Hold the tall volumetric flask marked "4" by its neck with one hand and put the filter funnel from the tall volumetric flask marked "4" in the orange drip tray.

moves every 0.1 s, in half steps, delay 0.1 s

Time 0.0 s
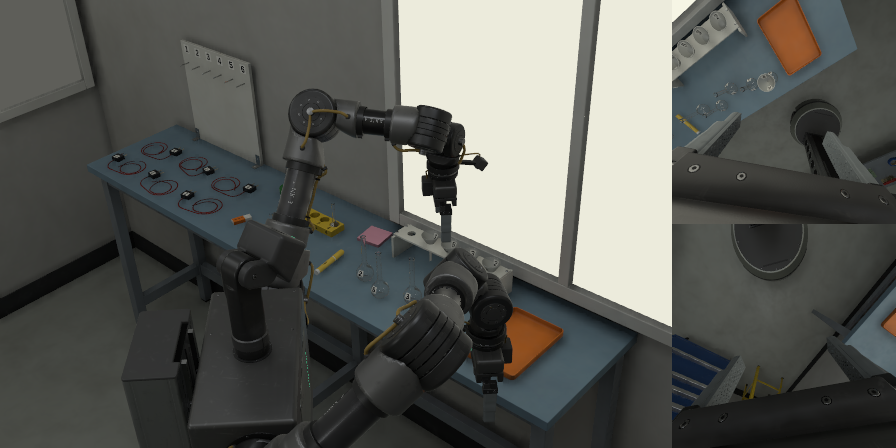C532 R552781544500600500499500600110e522700487 L546763658500600500501500400110e481691659

hold
R500496500 L500496500
R500490500e500490500 L500490500e500490500
R500478500e500478500 L499478499e500478500
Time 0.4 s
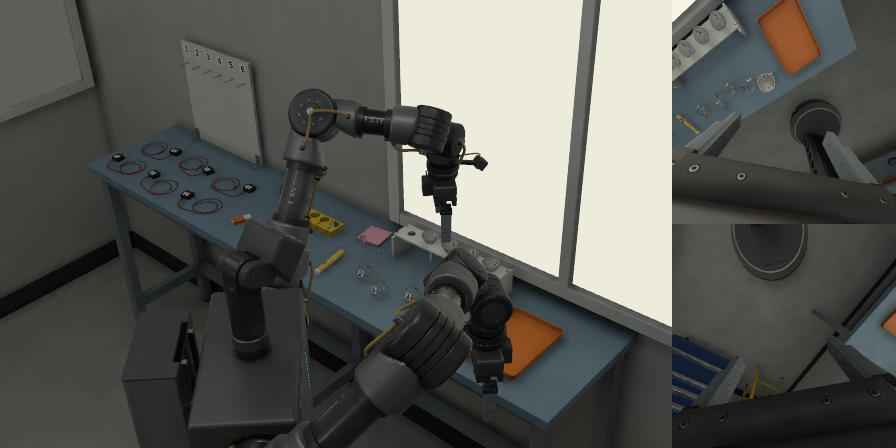C532 R552781544500600500499500600110e522699487 L546763658500600500501500400110e481691659

R500468500e501466499 L499466499e500466503
R499458499e500458500 L499458499e500458500
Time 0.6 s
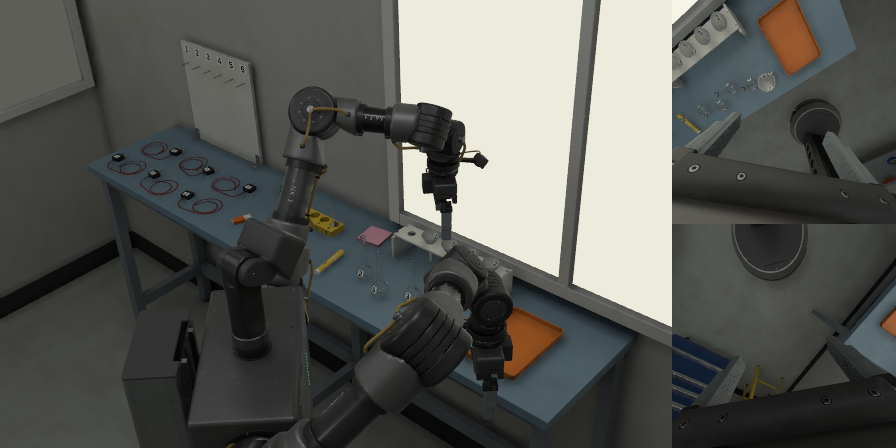C532 R552779544500600500499500600110e522698487 L546761658500600500501500400110e481689659

R499448499e497452500 L500450500e500452497
R500444500e494450500 L500444500e499450493
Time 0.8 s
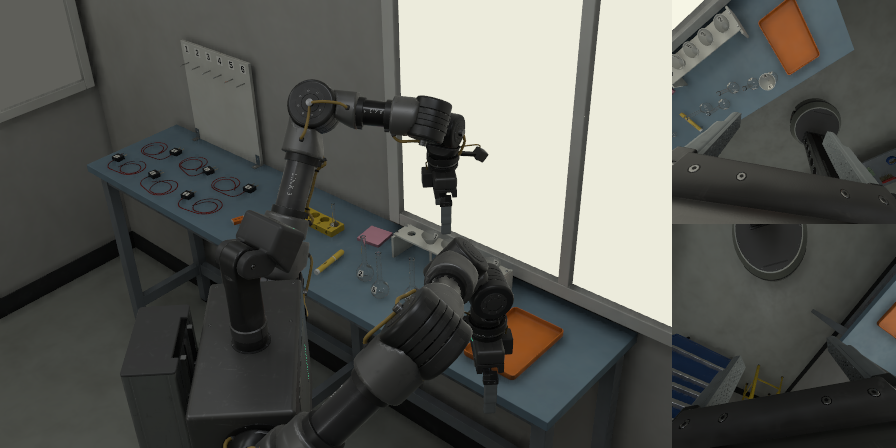C532 R552775544500600500499500600110e522694487 L546757658500600500501500400110e481685659

R500448500e497452500 L500448500e499452496
R499450499e499454501 L500450500e500452497
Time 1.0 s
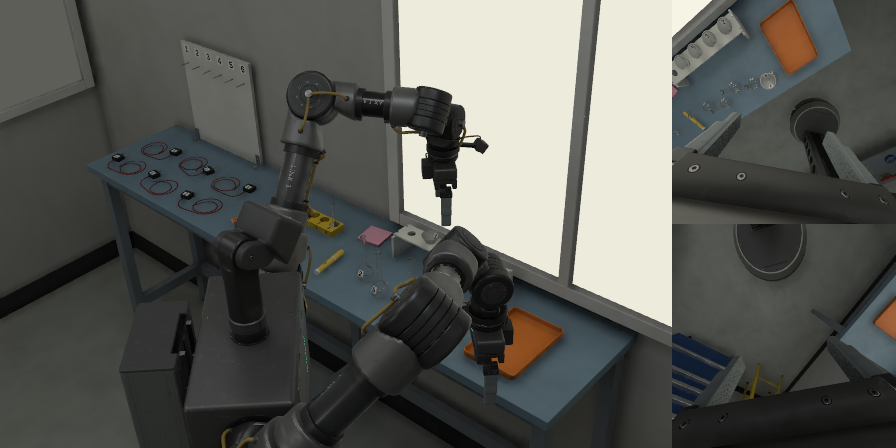C532 R552769544500600500499500600110e522689487 L546751658500600500501500400110e481680658

R499454499e500454500 L500454500e500454500
R500454500e500454500 L500452500e500454500
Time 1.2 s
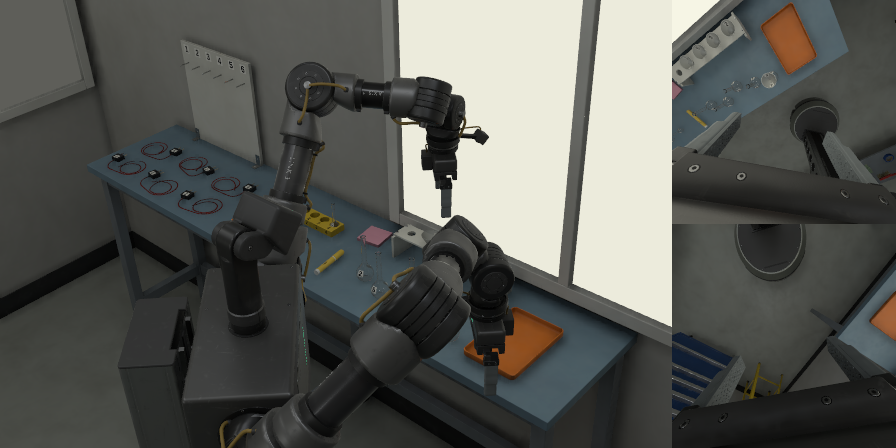C532 R552764544500600500499500600110e521684487 L546746658500600500501500400110e481675658

R500458500e500456500 L500456500e500456503
R500456500e500456500 L500456500e500456500
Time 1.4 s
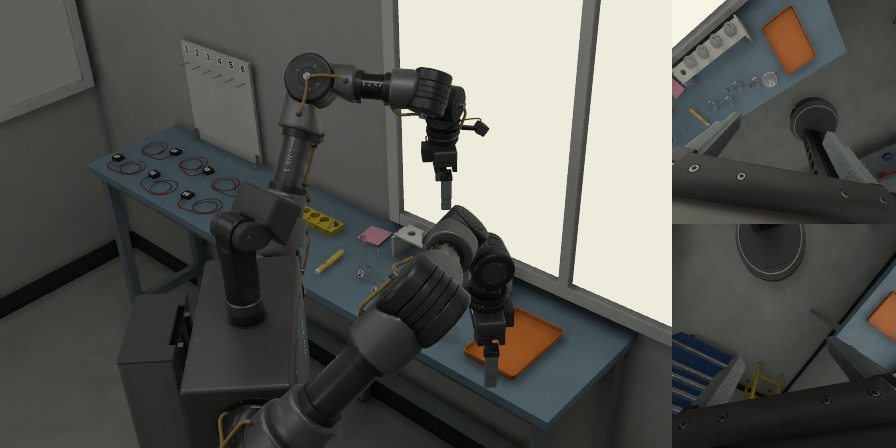C532 R552760544500600500499500600110e521679487 L546741658500600500501500400110e481671658

R500456500e500456500 L499458499e500456500
R500454500e500456500 L499454499e500456500
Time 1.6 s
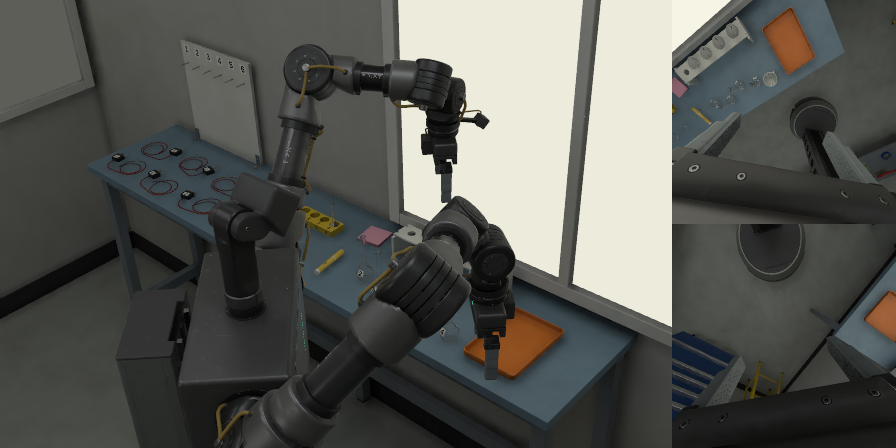C532 R552754544500600500499500600110e521672487 L546736658500600500501500400110e481664658

R499458499e500458500 L500458500e500458503
R499456499e500456500 L500456500e500456500
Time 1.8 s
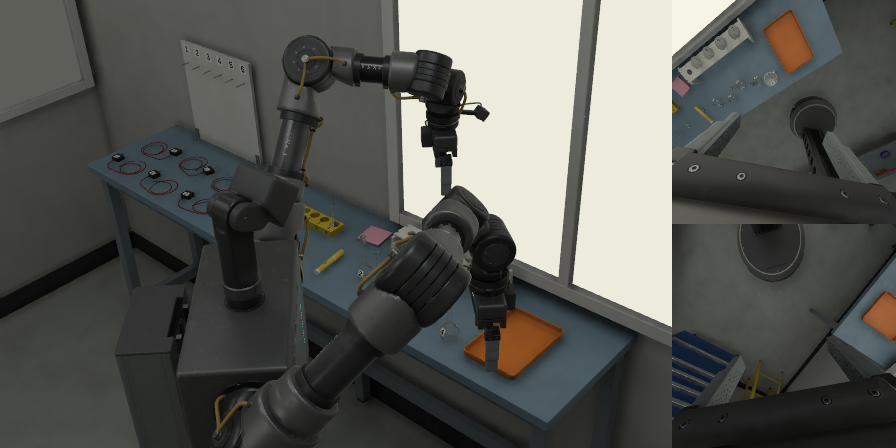C532 R552751544500600500499500600110e521670487 L546732658500600500501500400110e481662658

R500456500e500456500 L500456500e500456500
R500456500e500456500 L500456500e500456500
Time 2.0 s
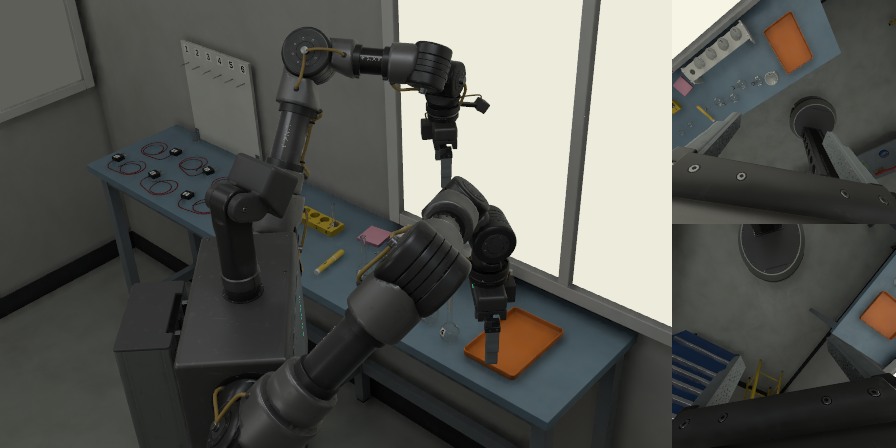C532 R552746544500600500499500600110e521666487 L546728658500600500501500400110e481657658

R500458500e500456500 L500458500e500456500
R500456500e500456500 L500456500e500456500
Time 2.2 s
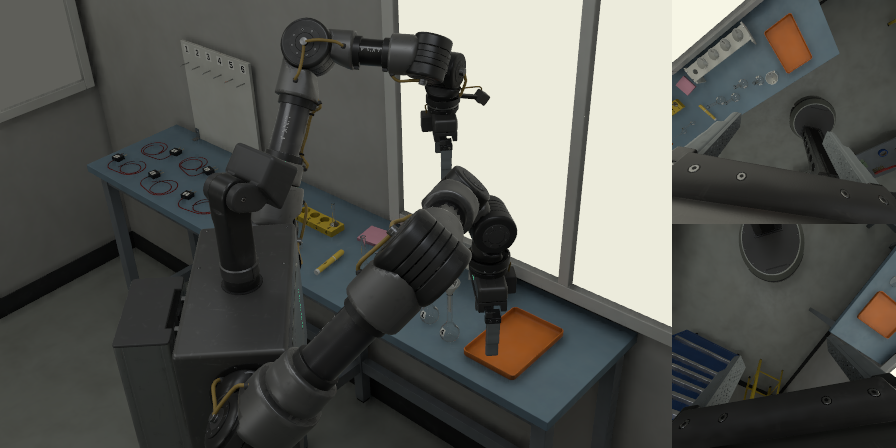C532 R552742544500600500499500600110e521661487 L546723658500600500501500400110e481653658

R500458500e501458499 L499456499e500456500
R499456499e501456499 L499456499e500456500
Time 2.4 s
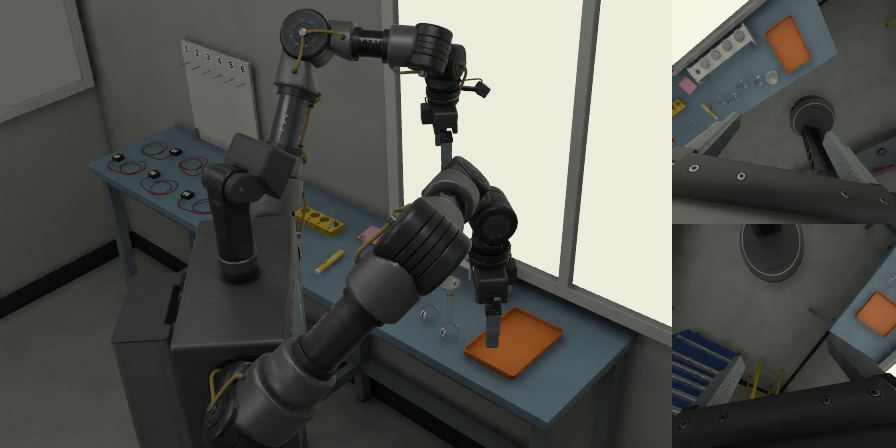C532 R552737544500600500499500600110e521657487 L546719658500600500501500400110e481648658

R499456499e500456500 L500456500e500456500
R500458500e501458499 L500460500e500458503
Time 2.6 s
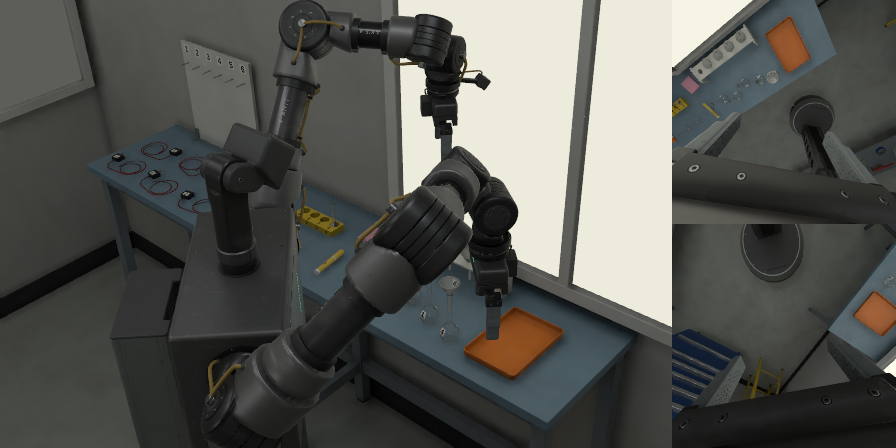C532 R552733544500600500499500600110e521653487 L546715658500600500501500400110e481644658

R500470500e507462499 L500468500e501462510
R500480500e507474499 L500480500e500474508
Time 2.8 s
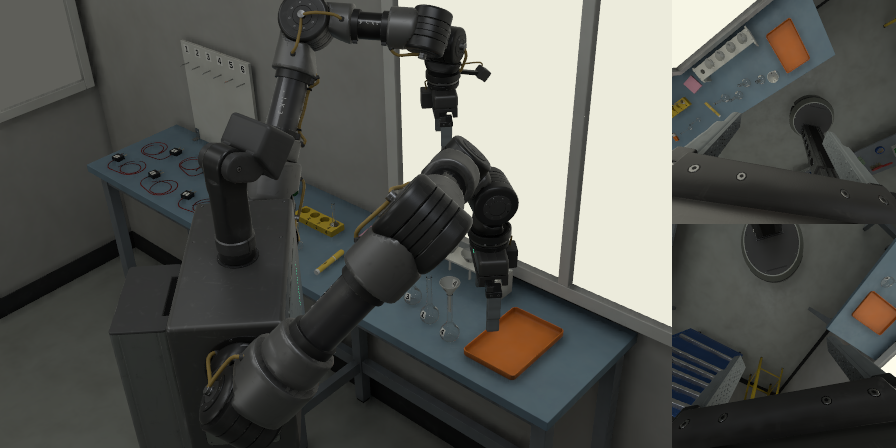C532 R552729544500600500499500600110e521648487 L546710658500600500501500400110e481640658

L500492500
hold
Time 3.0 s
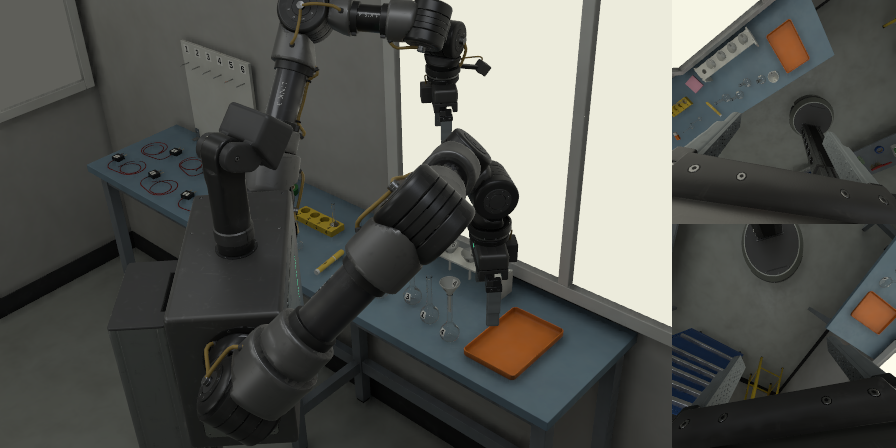C532 R552727544500600500499500600110e522645487 L546708658500600500501500400110e481637659

hold
hold
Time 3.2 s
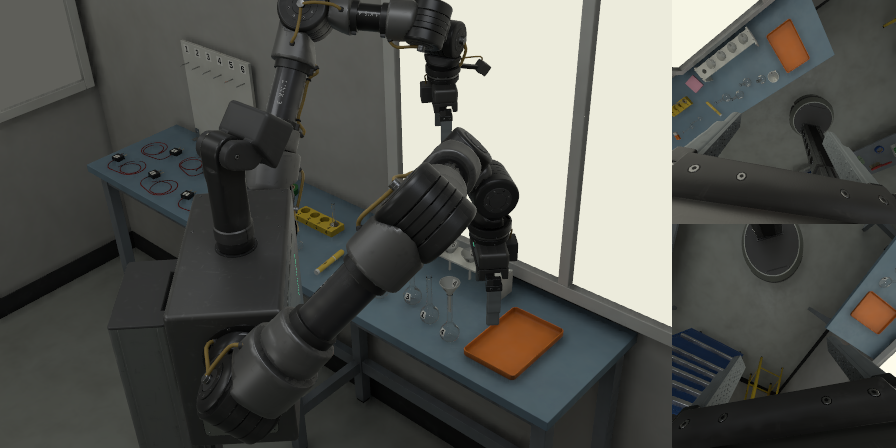C532 R552727544500600500499500600110e523645487 L546708658500600500501500400110e481636659

hold
L500520500500500494460
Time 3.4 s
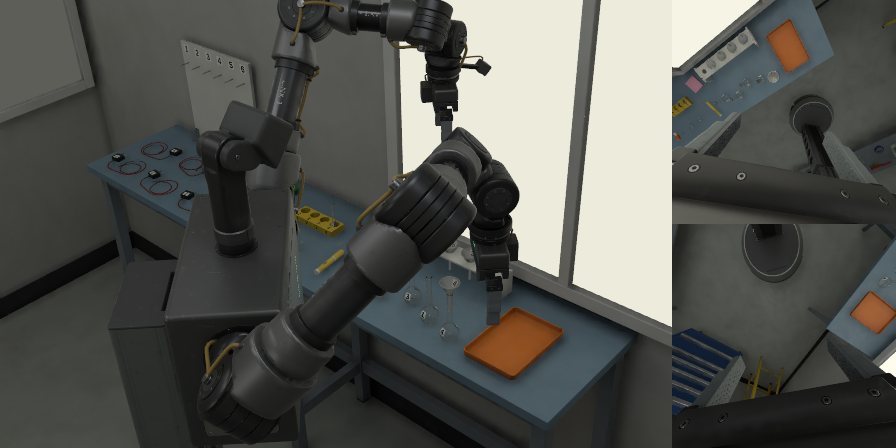C532 R552726544500600500499500600110e522645487 L546708658500600500501500400110e481636659

L504546502503502489500
L508576503505502482500
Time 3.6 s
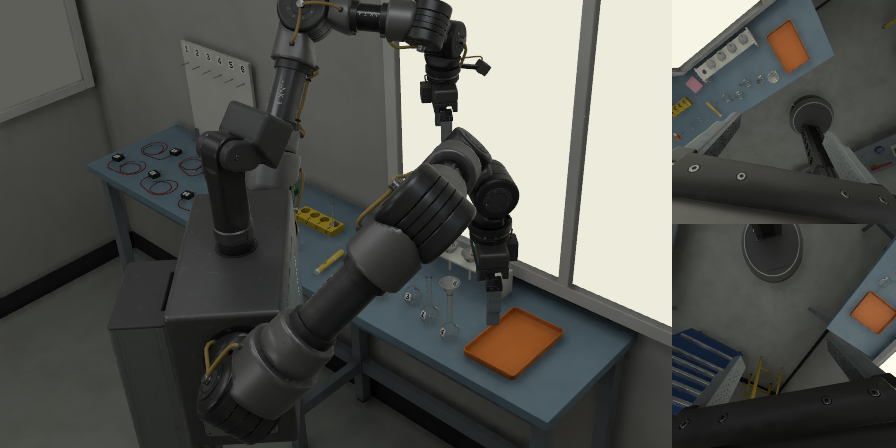C532 R552726543500600500499500600110e522645487 L546711658502600500501500400110e479639663

L511594506504502478500
L513608505504502475500
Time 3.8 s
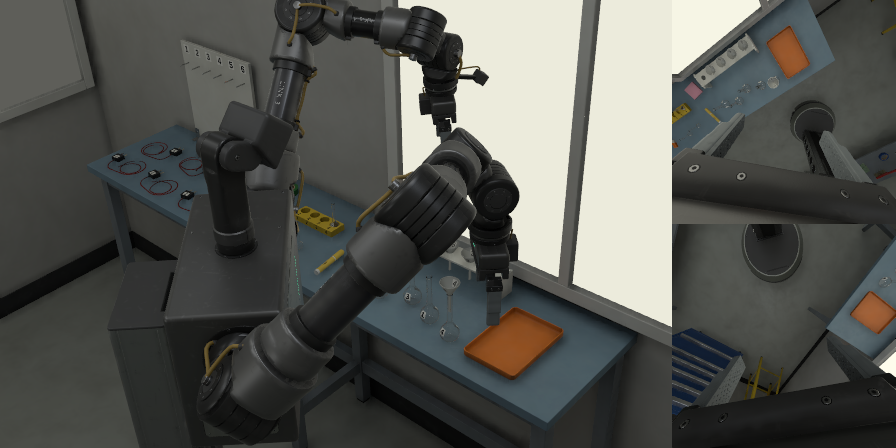C532 R552726544500600500499500600110e522645487 L547716658507600502500502400093e479641666

L513612502504504472500
L513614499505504471500
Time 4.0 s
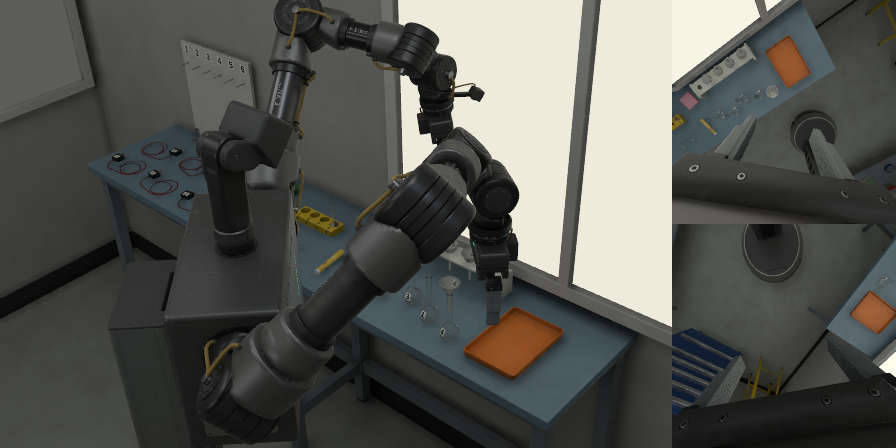C532 R552726544500600500499500600110e522645487 L548730659517598504499504400070e477651677

L511612500505502471500
L508612500505502471500
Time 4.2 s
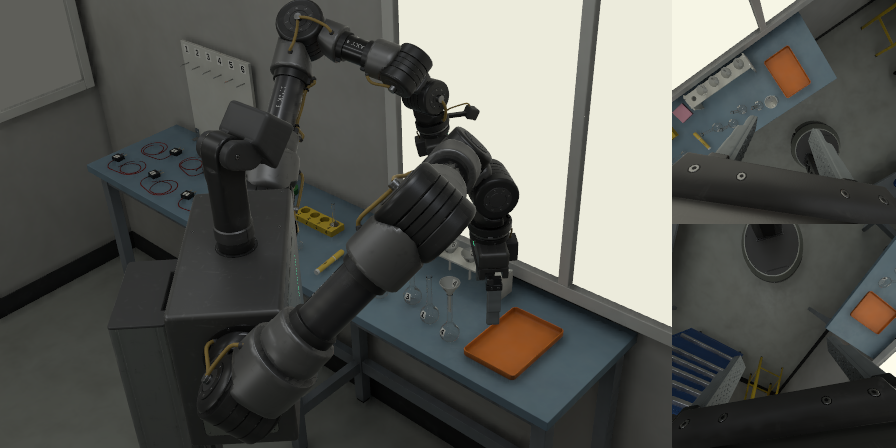C532 R552726544500600500499500600110e522645487 L549742659527596505498506400070e478659683

L506612503505504471500
L500614506507504469500
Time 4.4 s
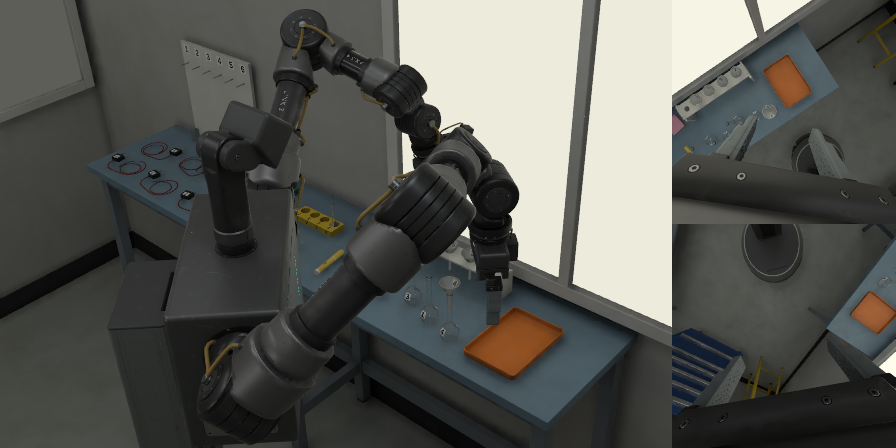C532 R552726544500600500499500600110e522645487 L550750659534594506499507400070e478662685

L494612508506502468500
L488604508504500466500
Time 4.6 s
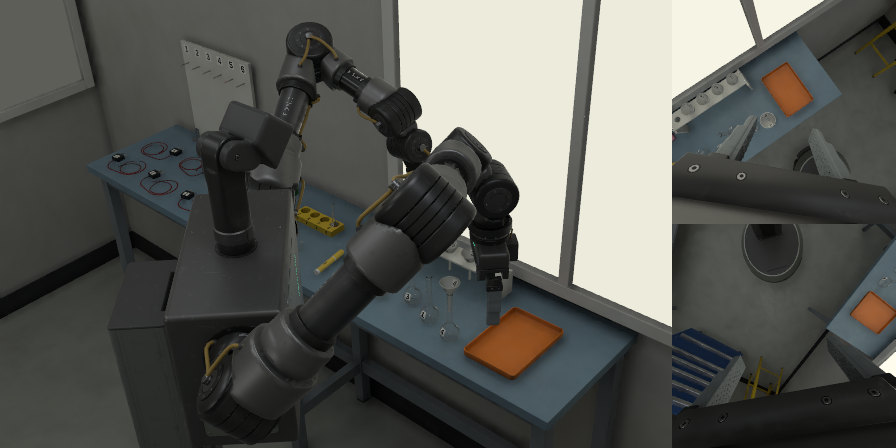C532 R552726544500600500499500600110e522645487 L551762660544590508498510400070e479672691

L486592508502496463500
L484570509501494469500
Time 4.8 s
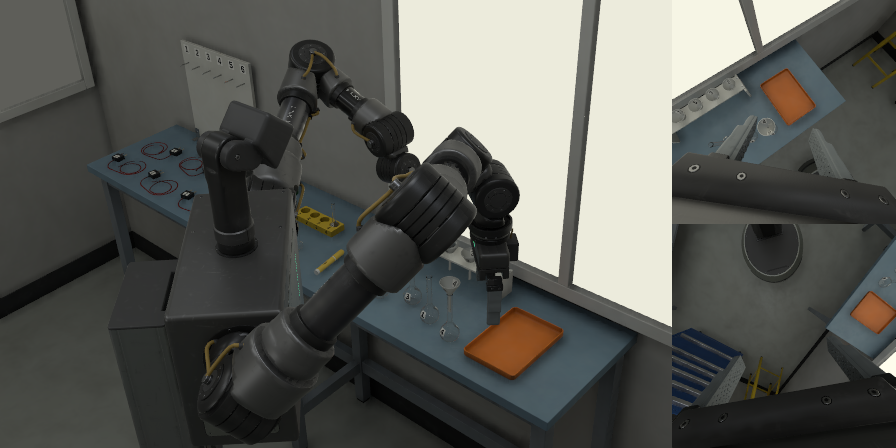C532 R553726544500600500499500600110e522645487 L550772660554584509499511401070e477685696

L483554508500494473500
L487544504500494476500e389710504
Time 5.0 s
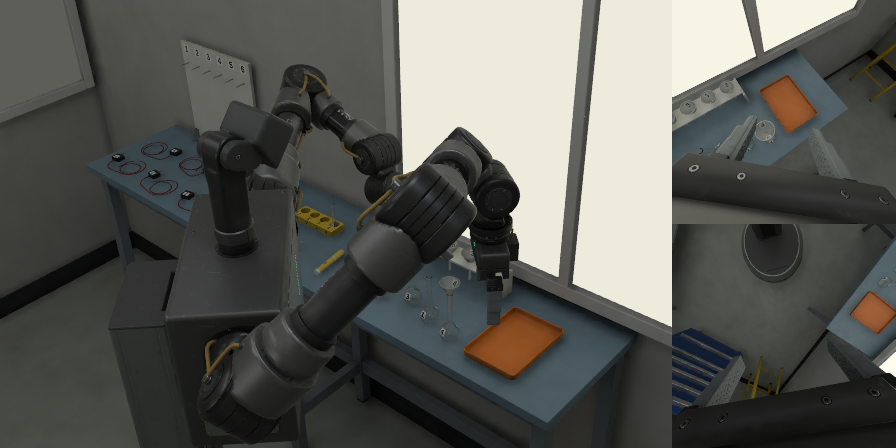C532 R552726544500600500499500600110e522645487 L548781662564576511503511401070e464711703

L489544500500496476500e382712472
L483546505501494477500e365706439
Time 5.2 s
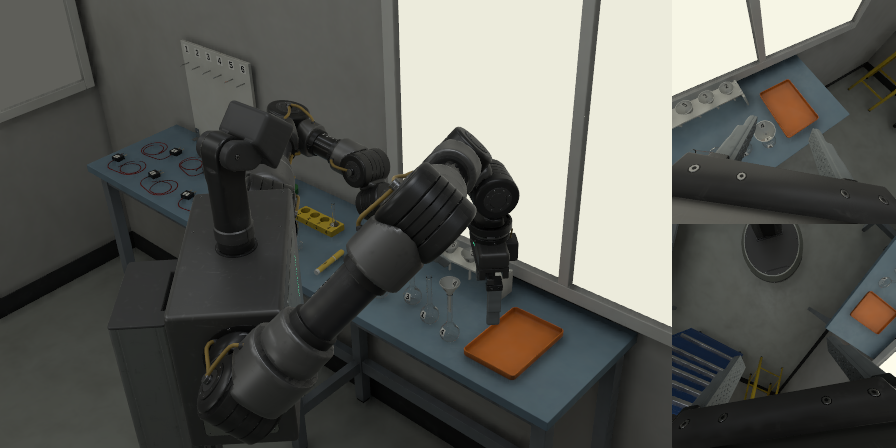C532 R552726544500600500499500600110e522645487 L547784661569571510505510401070e458723702

L479548506500492476500e350712399
L477548508500492473500e350696361
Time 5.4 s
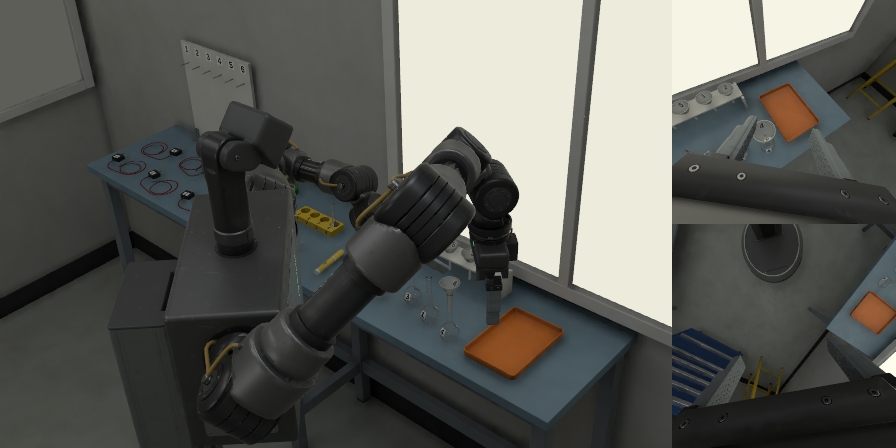C532 R552726544500600500499500600110e522645487 L546789662574566512507509401070e445743697

L471552510500492470500e358670331
L468554513500490465500e376642312
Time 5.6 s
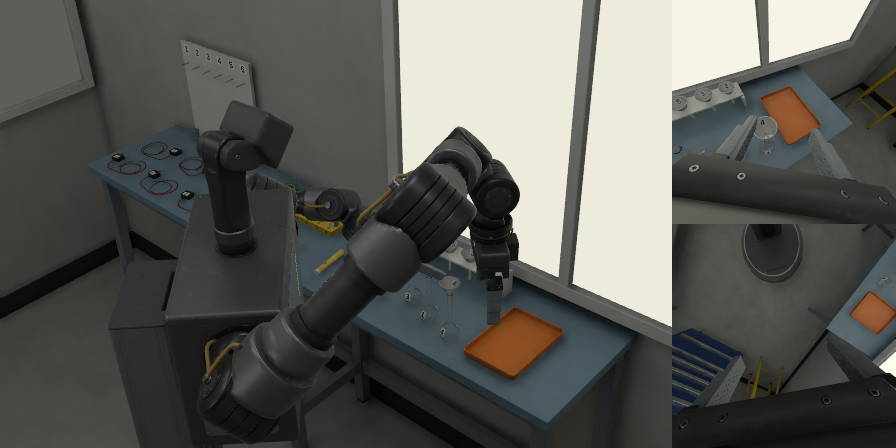C532 R552726544500600500499500600110e522645487 L543795663581558514512507401070e424770677

L466558513500490462500e400610309
L466562513502490460500e427578326
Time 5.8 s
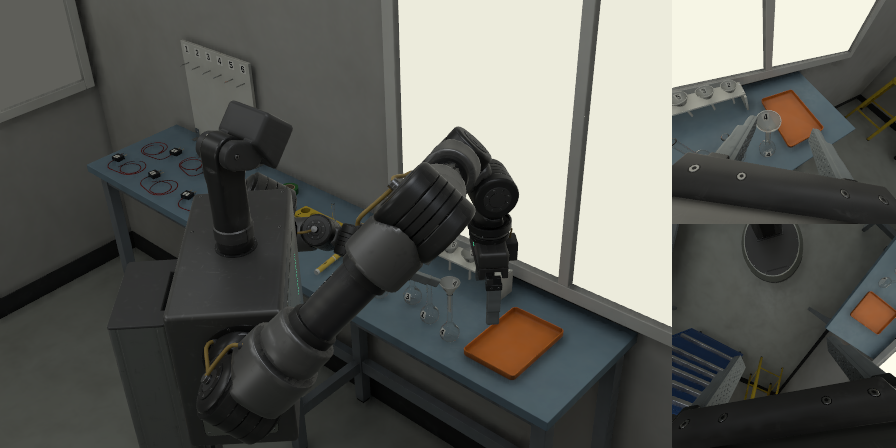C532 R552726544500600500499500600110e522645487 L539801664586548516516505401070e413781658

L467558511502490463500
L471552510501492469500
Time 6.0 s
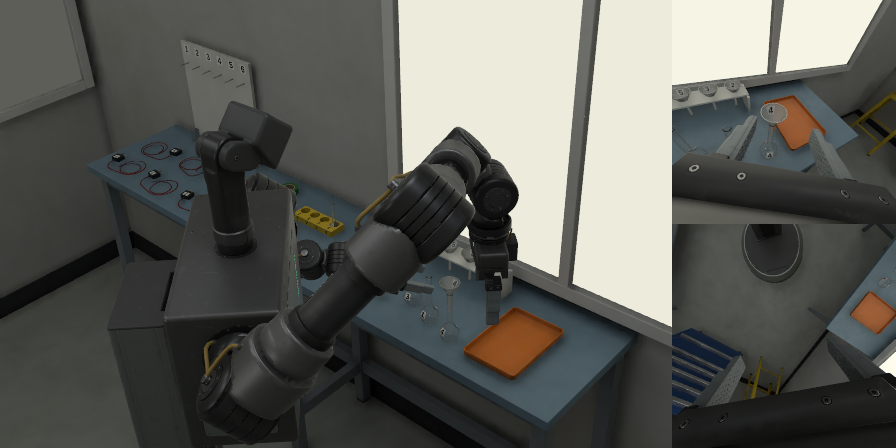C532 R552726544500600500499500600110e522645487 L537806665590539519519504402070e410785650

L479538506500494476500
L486524505499496484500
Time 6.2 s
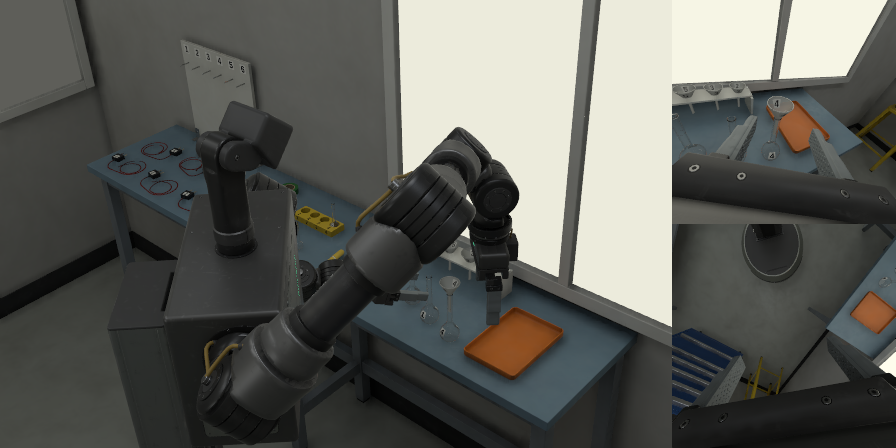C532 R552726544500600500499500600110e522645487 L534811666593529522522502402070e407788640

L493512501
hold
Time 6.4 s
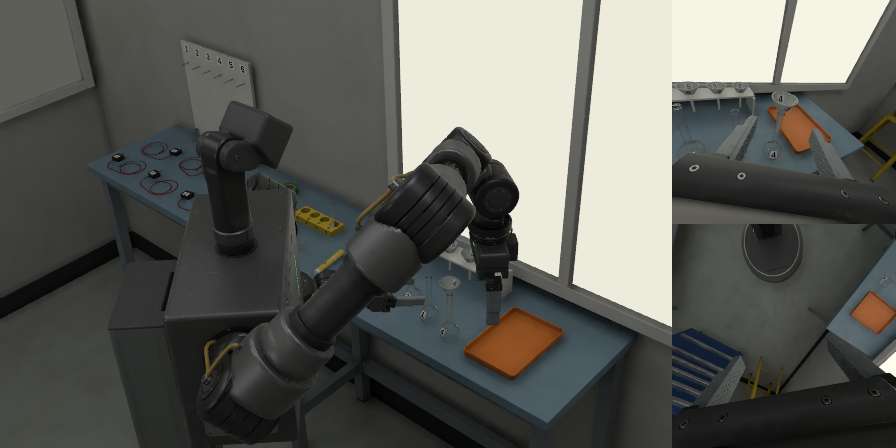C532 R552726544500600500499500600110e522645487 L532814667595523523524500403070e406789635

hold
hold
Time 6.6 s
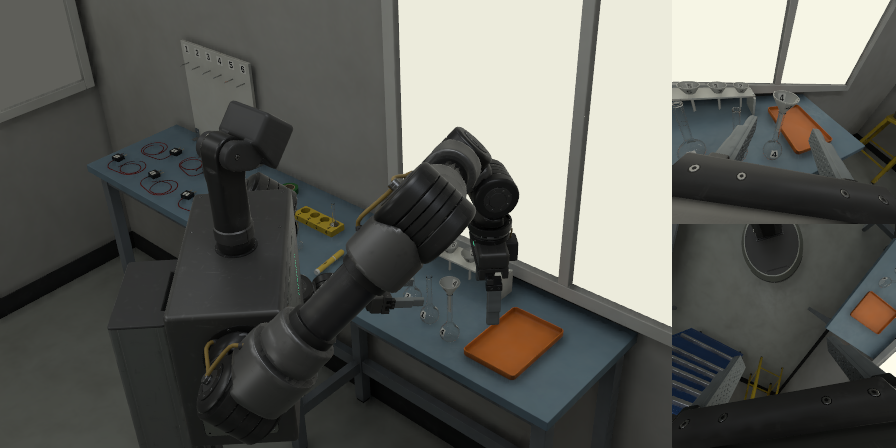C532 R552726544500600500499500600110e522645487 L532815667595522523524500403070e406789635

L515510505500500500475
L532524508
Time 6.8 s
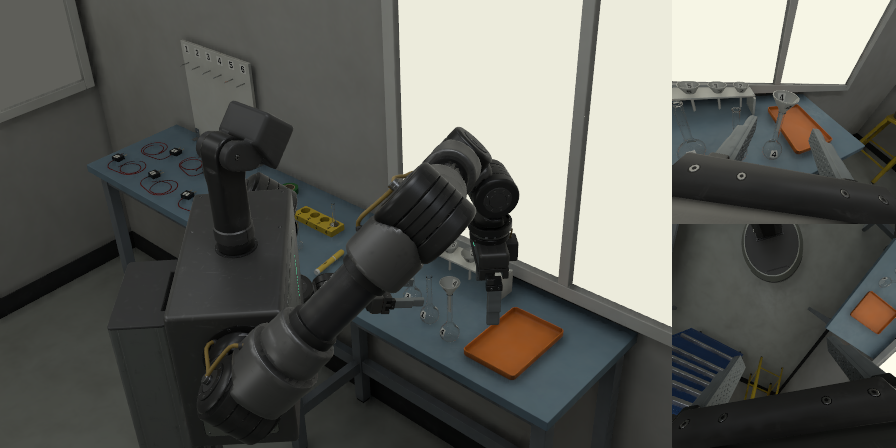C532 R552726544500600500499500600110e522645487 L532815667595523523524500403070e406789635

L549538512
L560544515
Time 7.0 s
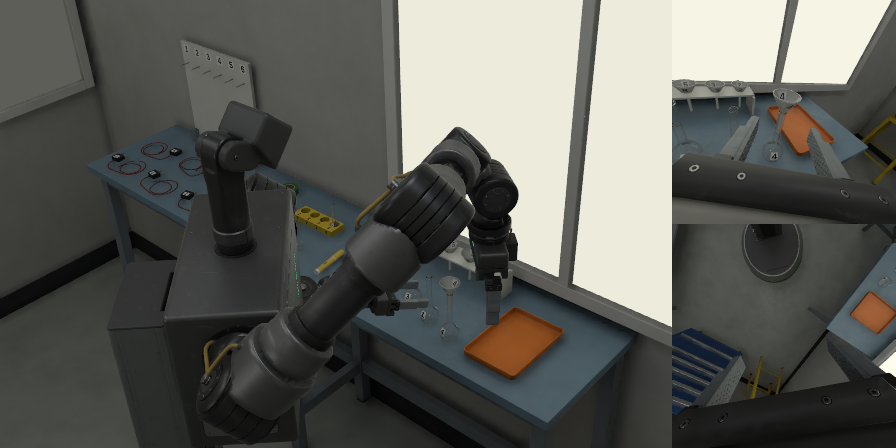C532 R552726544500600500499500600110e522645487 L536818668595522523524500403058e409791635

L560540515
L557532515
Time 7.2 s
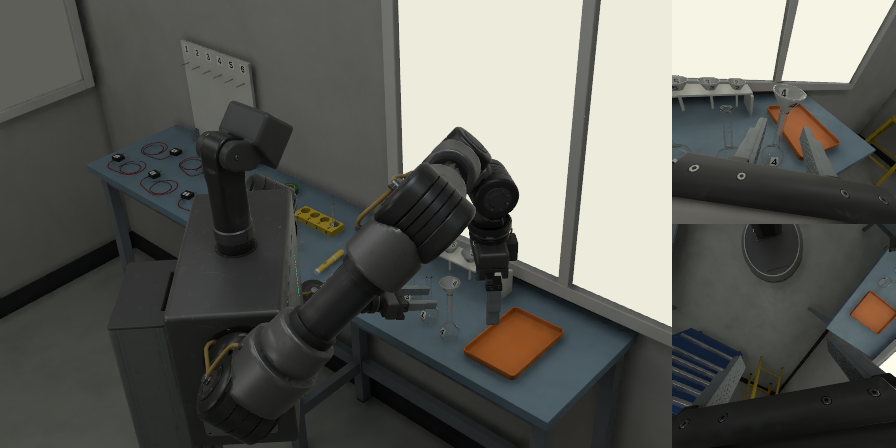C532 R552726544500600500499500600110e522645487 L542822670595522523524500403045e415794636

L553522514
L552514512
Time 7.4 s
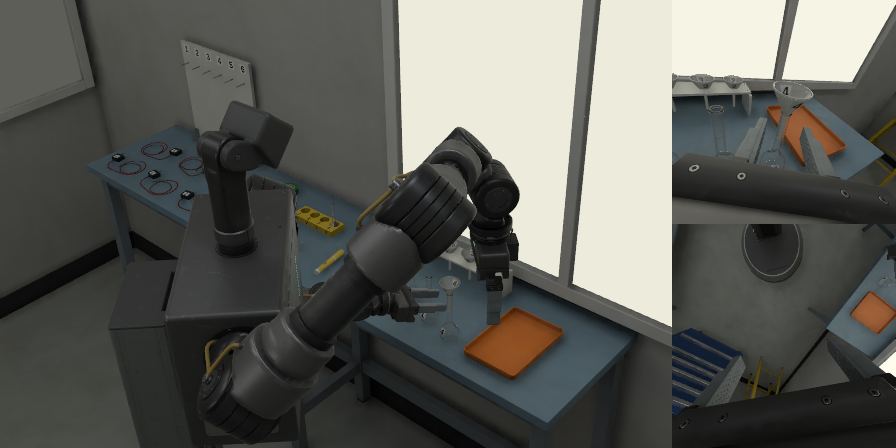C532 R552726544500600500499500600110e522645487 L548825671595522523524500403045e421796637

L545510510
L535506509
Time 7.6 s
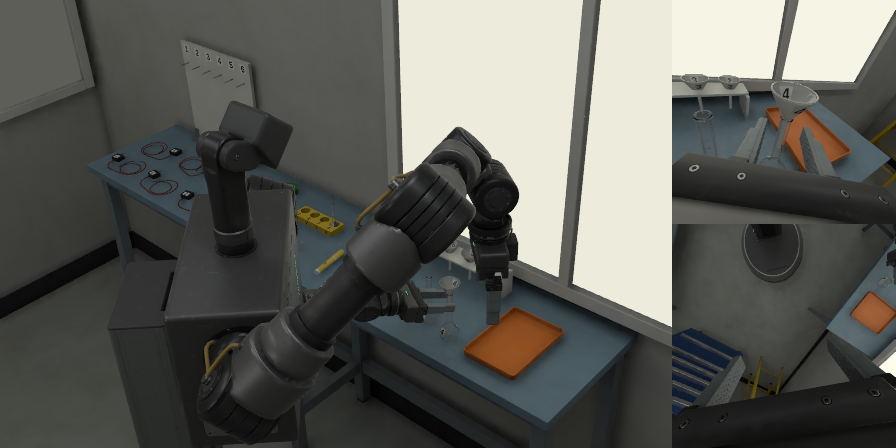C532 R552726544500600500499500600110e522645487 L553827672595522523524500403045e427798638

L518504505
hold
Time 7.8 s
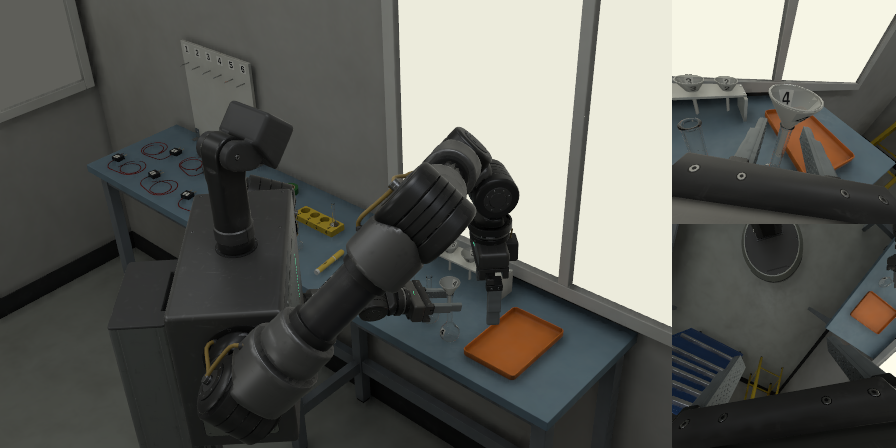C532 R552726544500600500499500600110e522645487 L556827673595522523524500403045e431799639

L500500500
hold
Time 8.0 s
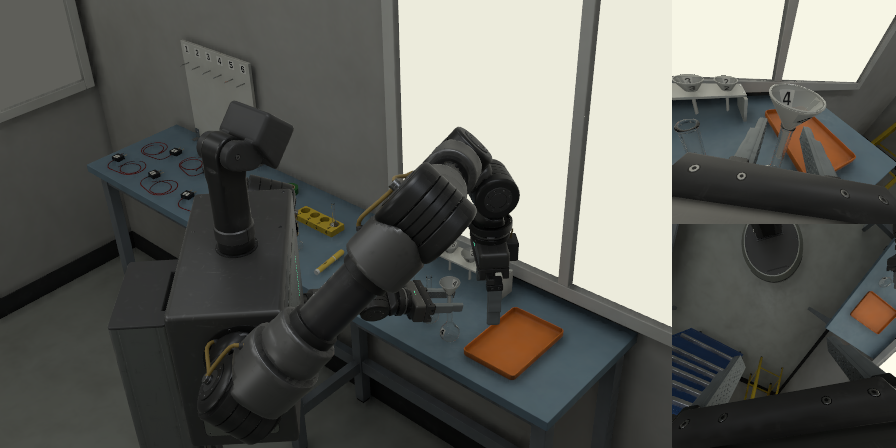C532 R552726544500600500499500600110e522645487 L556828673595522523524500403045e431799639

hold
L501500499500500500464
hold
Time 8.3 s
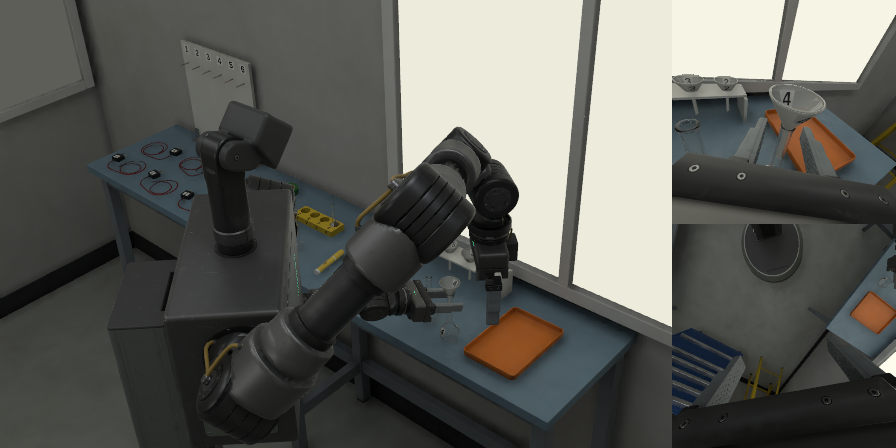C532 R552726544500600500499500600110e522645487 L556828673595522523524500403045e431799639

hold
hold
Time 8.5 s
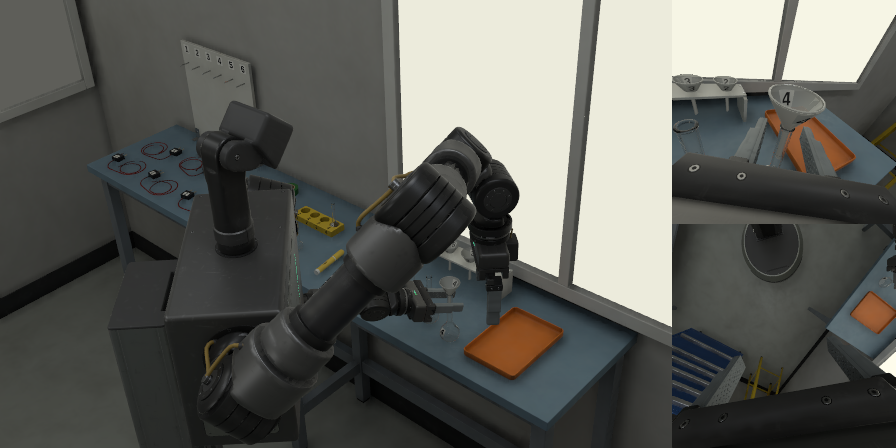C532 R552726544500600500499500600110e522645487 L557828673595522523524500403043e432799639

hold
hold
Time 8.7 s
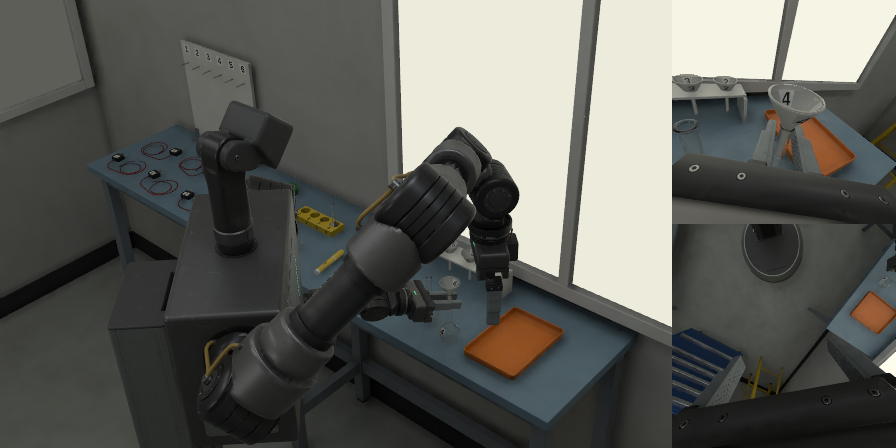C532 R552726544500600500499500600110e522645487 L557828673595522523524500403014e432799639

hold
L500498500500500500495
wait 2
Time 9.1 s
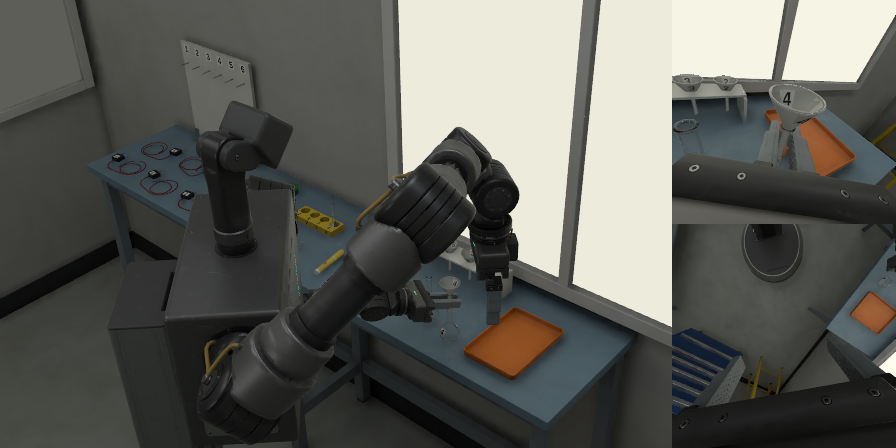C532 R552726544500600500499500600110e522645487 L557827673595522523524500403013e432799639

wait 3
R495520513503504503460 L497490500
R493540528507510507460 L496480498
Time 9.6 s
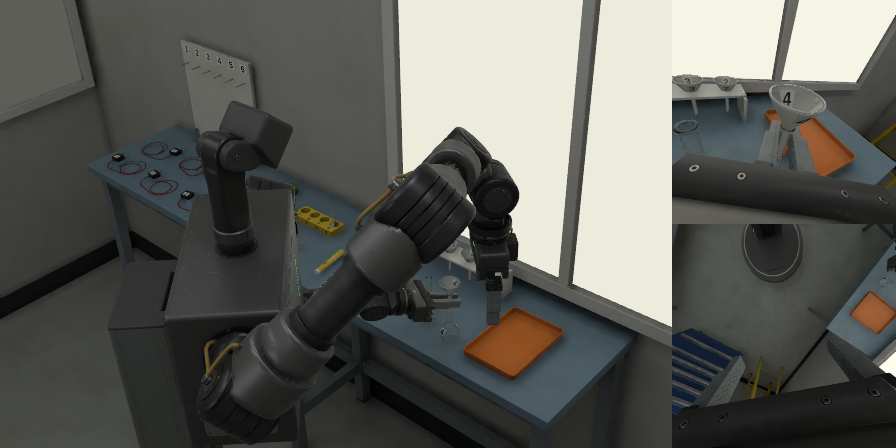C532 R552726544500600500499500600110e522645487 L557827673595522523524500403013e432799639

R490566545509514513460 L496470498
R488580555512518516460 L497464500
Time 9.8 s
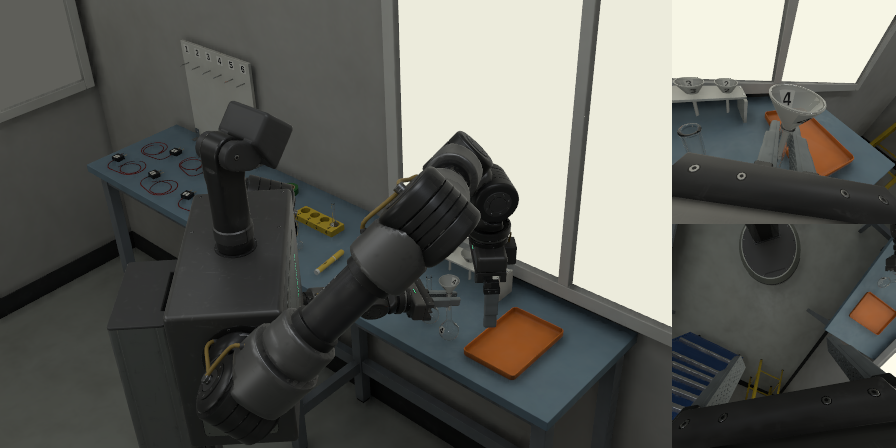C532 R551730546498600502502498600108e525648488 L556826673595522523524500403013e431799640

R485590563513520518467 L497462500
R485592566515520516500 L496460498
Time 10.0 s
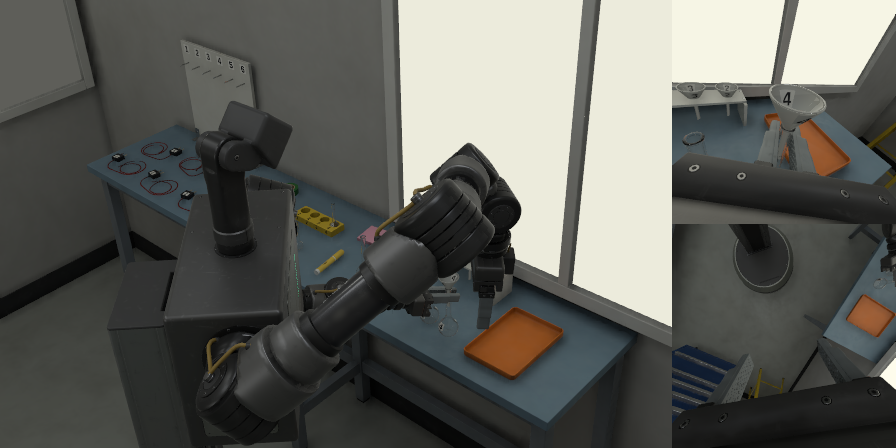C532 R550740553491599507510494599072e533658491 L556821673595523523524500403013e429798641

R483596564515520516500 L493460498
R485596563513522518500 L492460497
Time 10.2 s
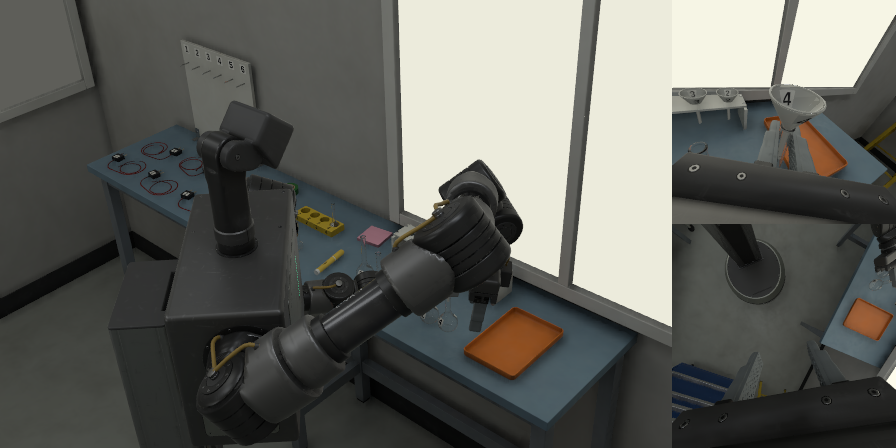C532 R549747559487598511516491598061e536663492 L555818673595523523524500403013e428797641

R486594559515522519500 L486462497
R489592553516522518500 L480464494
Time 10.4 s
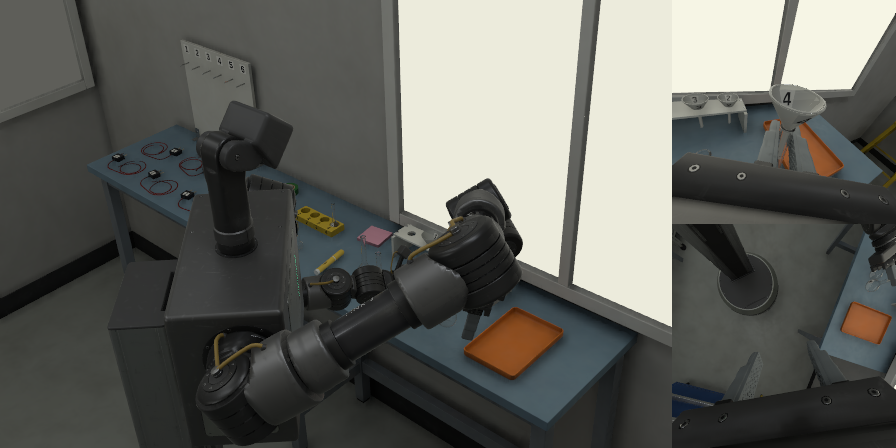C532 R547759566481596518526487596061e543677495 L554813673595523523524500403013e426796643

R491574544520520519500 L475474482
R493554534523522522500 L473482468
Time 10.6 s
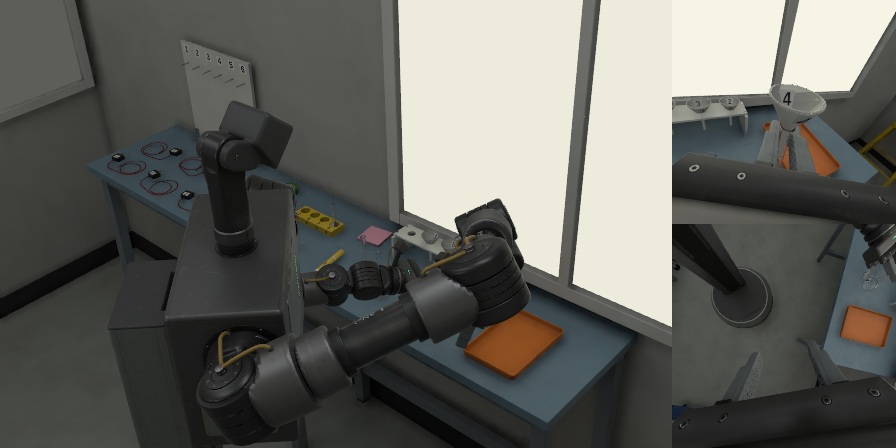C532 R546766571477594523532485593061e544682495 L553811673595523523524500403013e425795643

R495542527524522524500 L478488455500504497500
R495540524524522524500 L488492449500510497500
